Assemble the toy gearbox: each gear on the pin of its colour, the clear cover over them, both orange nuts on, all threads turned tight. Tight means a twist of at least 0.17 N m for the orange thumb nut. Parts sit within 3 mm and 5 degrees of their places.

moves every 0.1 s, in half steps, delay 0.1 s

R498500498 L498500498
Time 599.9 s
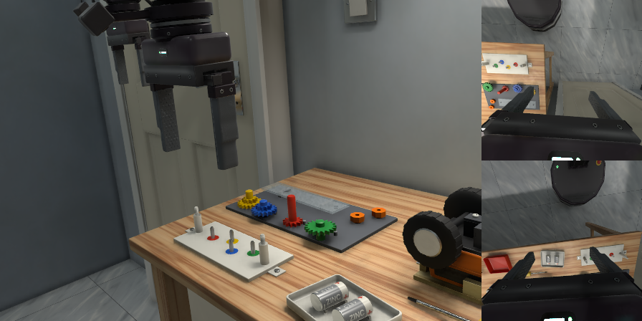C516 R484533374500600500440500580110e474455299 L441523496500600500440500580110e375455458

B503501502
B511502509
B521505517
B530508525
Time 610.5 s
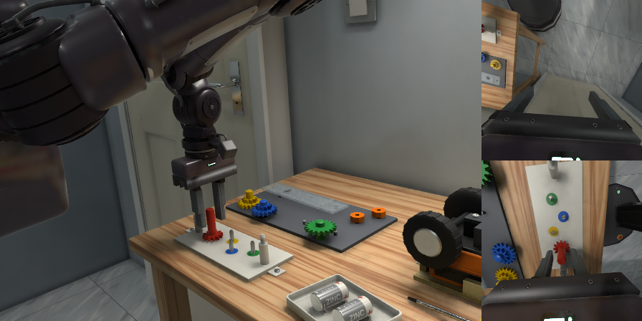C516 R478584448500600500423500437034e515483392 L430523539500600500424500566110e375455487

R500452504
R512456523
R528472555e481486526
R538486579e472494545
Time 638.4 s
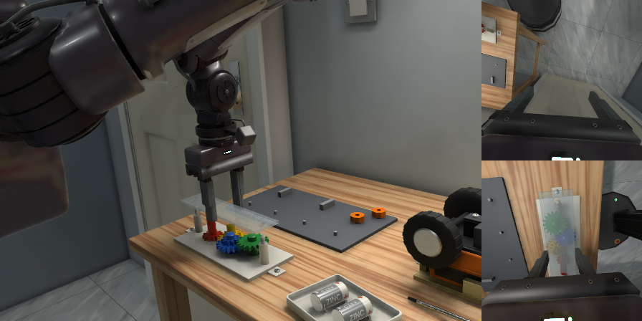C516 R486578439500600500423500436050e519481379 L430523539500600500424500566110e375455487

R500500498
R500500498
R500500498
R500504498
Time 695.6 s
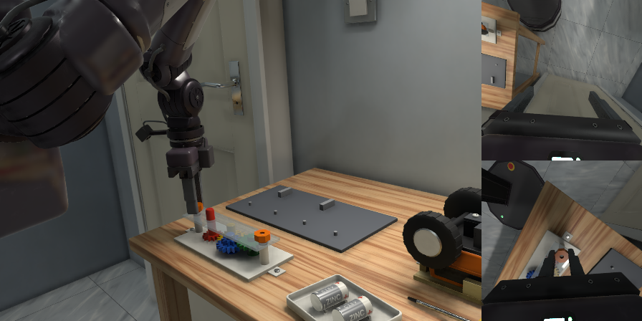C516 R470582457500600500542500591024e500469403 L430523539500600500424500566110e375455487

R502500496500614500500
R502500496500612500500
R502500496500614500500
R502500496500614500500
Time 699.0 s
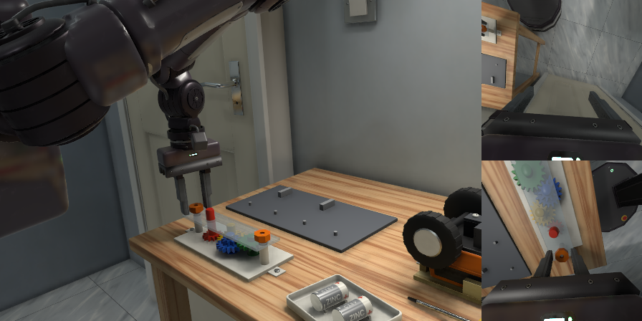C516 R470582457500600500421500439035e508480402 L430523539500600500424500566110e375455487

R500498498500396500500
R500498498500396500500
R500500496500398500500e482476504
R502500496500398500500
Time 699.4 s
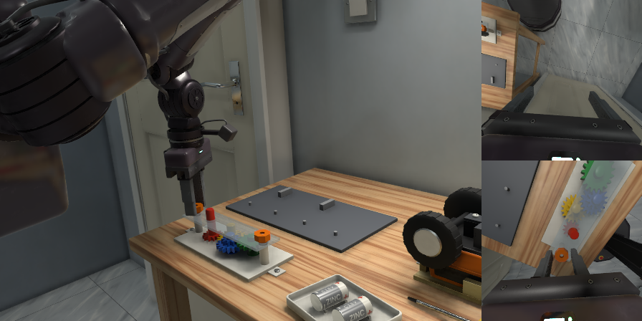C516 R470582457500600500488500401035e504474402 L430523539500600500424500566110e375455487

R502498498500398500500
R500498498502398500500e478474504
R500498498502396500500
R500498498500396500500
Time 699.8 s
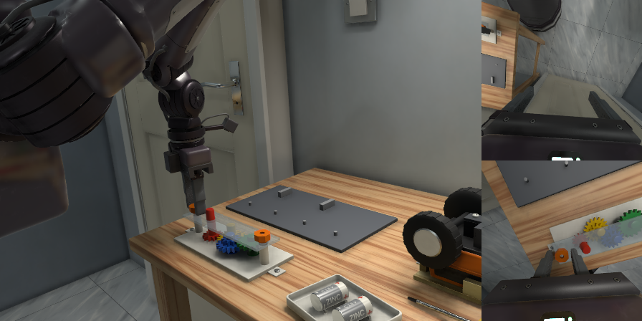C516 R470582457500600500561500421035e500468403 L430523539500600500424500566110e375455487

R500498498500404500485e476480504
R500500496500442500500
R500498498500480500500
R500498498
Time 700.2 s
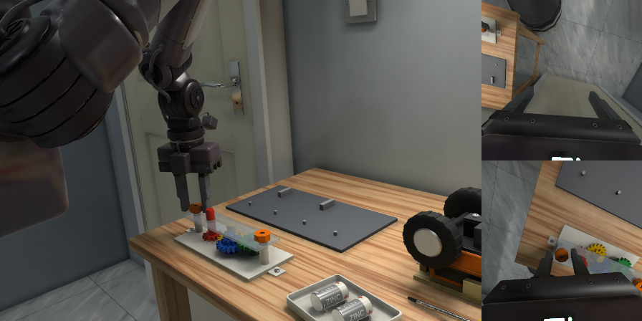C516 R470582457500600500594500465031e496465403 L430523539500600500424500566110e375455487

hold
hold
R500498498500502500494
hold
hold
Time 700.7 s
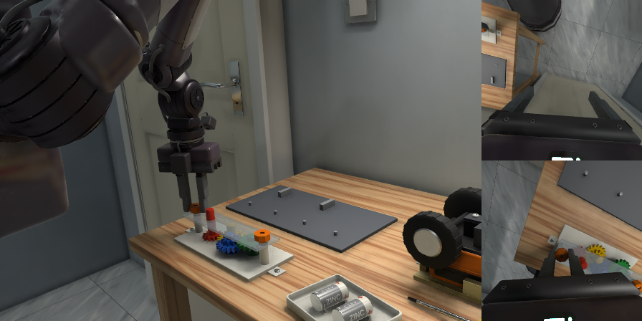C516 R470582457500600500594500465024e497465403 L430523539500600500424500566110e375455487

R500498498500542500500
R500498498502584500500
R500498498502600500500e522524498
R500498498502600500500
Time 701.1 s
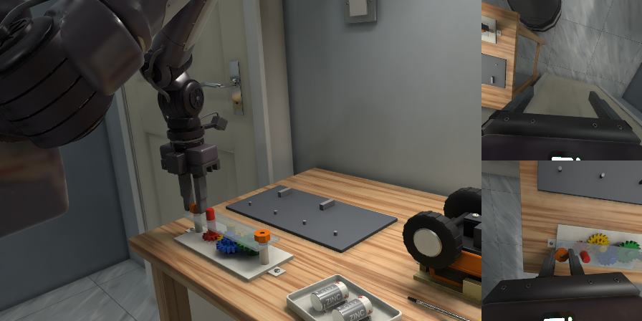C516 R470582457500600500565500424024e500469403 L430523539500600500424500566110e375455487

R500498498502600500500
R502498498502600500500e520526500
R502498498502600500500
R502498498502598500500
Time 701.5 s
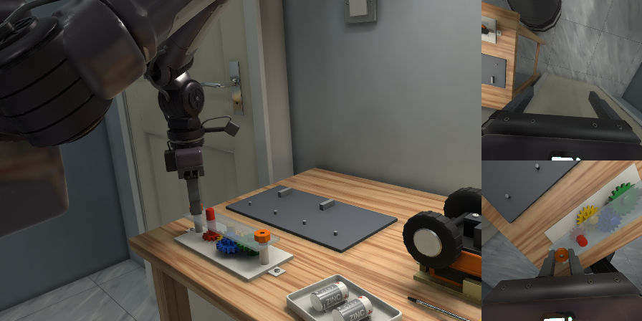C516 R470582457500600499494499400024e505475402 L430523539500600500424500566110e374455487

R502498498502584500500e512520499
R502498498502566500500
R502498498502546500500
R502498496502532500500
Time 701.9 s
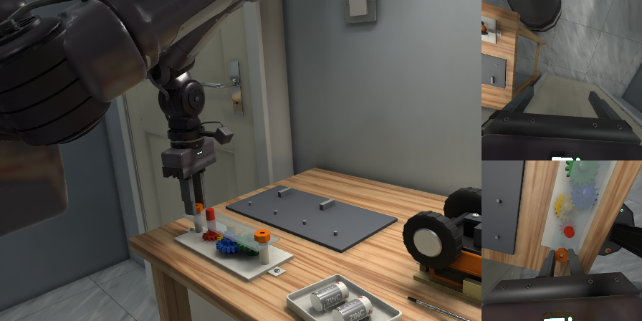C516 R470582457500600500446499416024e507478402 L430523539500600500424500566110e375455487

R502498496502526498500
R502498496502524498500
R502498496502524498500
R502498496502524498500
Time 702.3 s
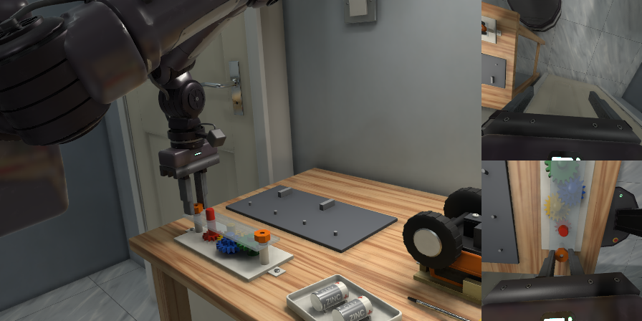C516 R470582457499600500430499428024e508480402 L430523539500600500424500566110e375455487

R502498496500524498500
R502498496500524498500
R502498496500524498500e498500502
R502498496500524498500
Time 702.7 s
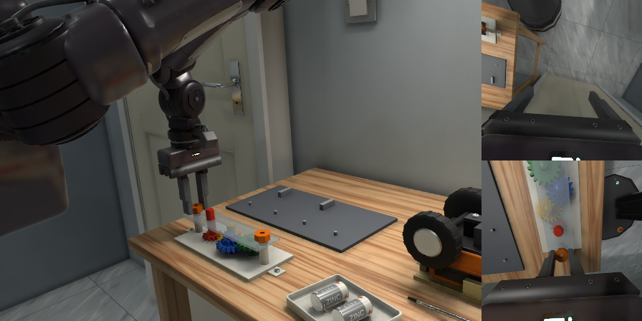C516 R470582457499600500418499443024e509481402 L430523539500600500424500566110e375455487

R502498496500524498500
R502498496500524498500
R502498496500518498500
R502498496500512498500
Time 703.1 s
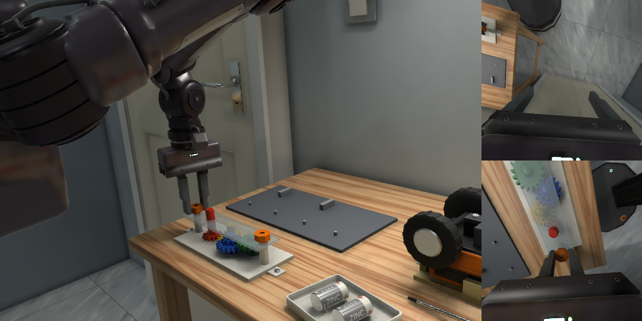C516 R470582457499600500409499458024e509483401 L430523539500600500424500566110e375455487

R502498496500508498500
R502498496500508498500
R502498496500508498500
R500498496500508498500
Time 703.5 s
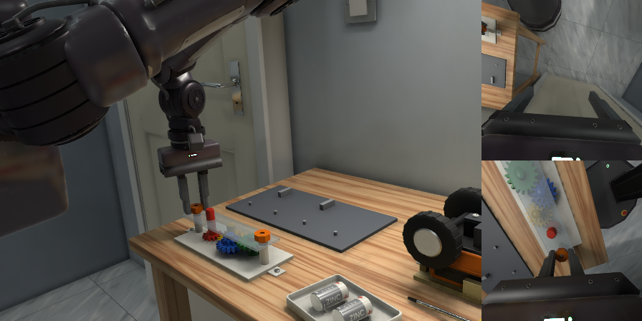C516 R470582457500600500407499464024e510483401 L430523539500600500424500566110e375455487

R500498496500508498500
R500498496500508498500
R502498496500510498500
R502498496500510500500
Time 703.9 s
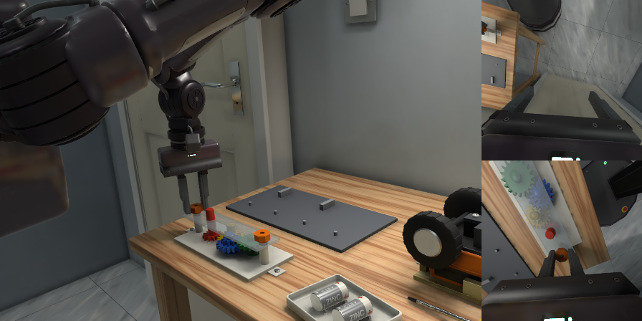C516 R470582457500600500405500469024e510484402 L430523539500600500424500566110e375455487

R502498496500510500500
R500498498500498500500
hold
hold
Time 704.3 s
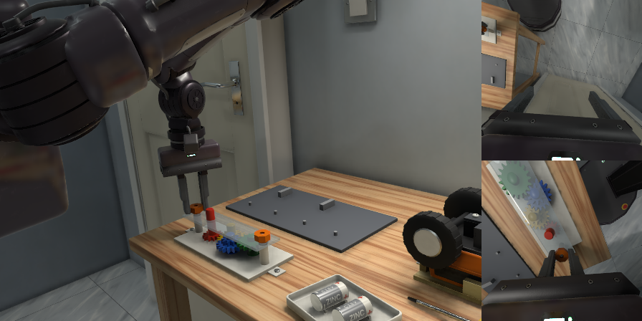C516 R470582457500600500404500471024e510484402 L430523539500600500424500566110e375455487

hold
hold
R500498496500506500500
R500498498502512500500
hold
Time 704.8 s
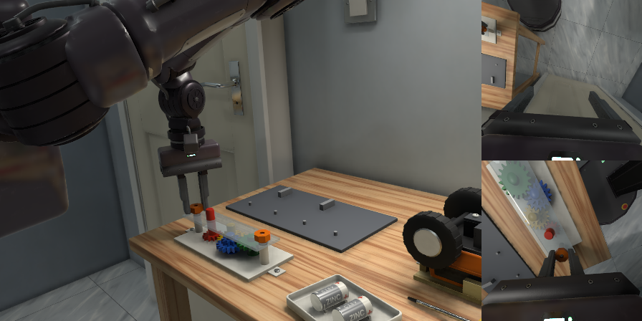C516 R470582457500600500404500473024e510484401 L430523539500600500424500566110e375455487

hold
hold
R500498498500504500516
hold
hold
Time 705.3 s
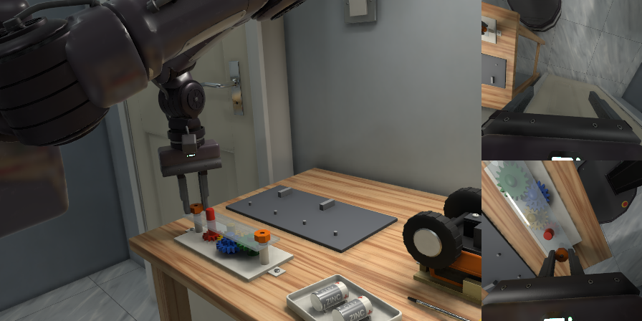C516 R470582457500600500403500475024e510484402 L430523539500600500424500566110e375455487

hold
hold
hold
R500492496
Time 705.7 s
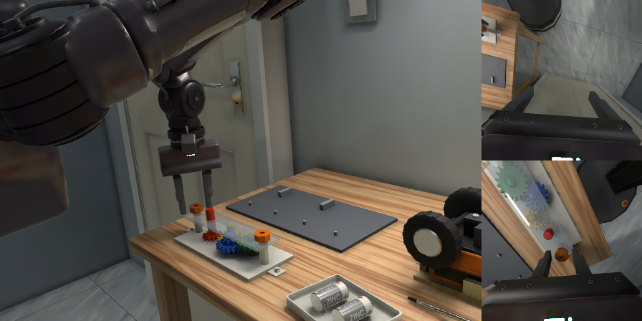C516 R470582457500600500403500476040e510484402 L430523539500600500424500566110e375455487

R500478496
R500452498
R500426498e488448481
R500414496e480432478
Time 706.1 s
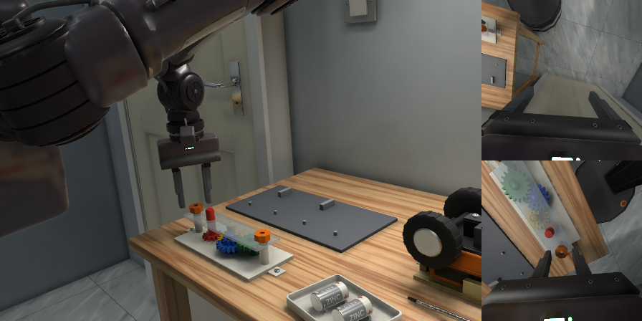C516 R470575457500600500403500476040e509478399 L430523539500600500424500566110e375455487

R500418496e480442478
R500436498e480454482
R500460498e483466488
R500478498e489480495
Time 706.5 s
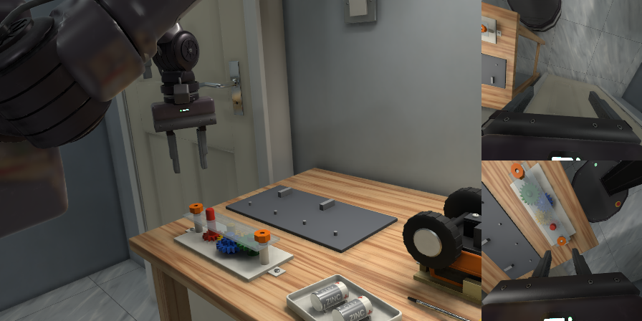C516 R470559457500600500403500476040e505467394 L430523539500600500424500566110e375455487

hold
hold
hold
hold
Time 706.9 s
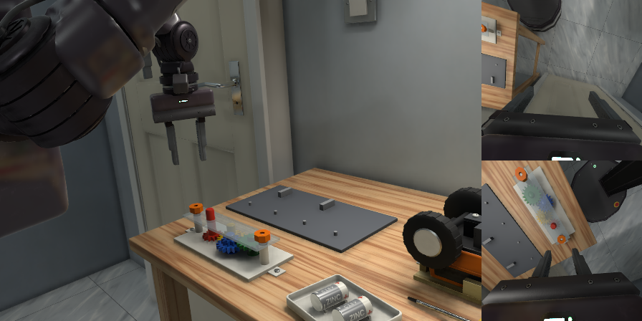C516 R470557457500600500403500476040e504466394 L430523539500600500424500566110e375455487

hold
hold
hold
hold
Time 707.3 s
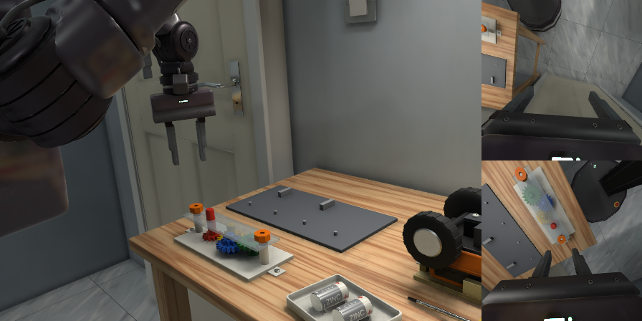C516 R470557457500600500403500476040e504466394 L430523539500600500424500566110e375455487

hold
hold
hold
hold
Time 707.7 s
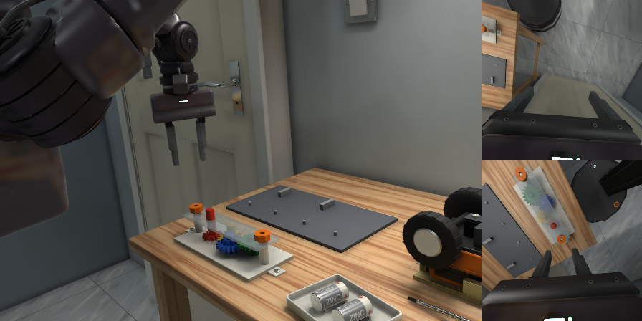C516 R470557457500600500403500476040e504466394 L430523539500600500424500566110e375455487

done
